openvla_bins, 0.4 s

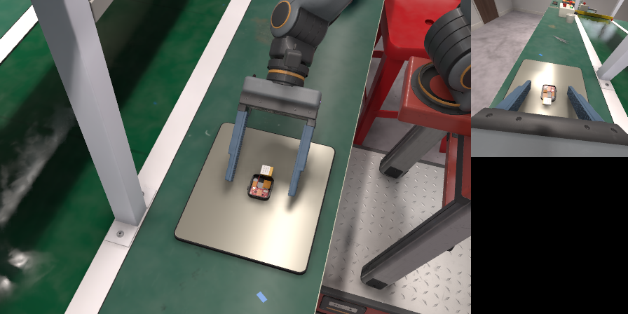R 43 41 829, -23 97 -1, -96 -23 17, 96. Camera 716, 0 -61 -80

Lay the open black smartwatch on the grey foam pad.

134 86 109 128 128 128 255
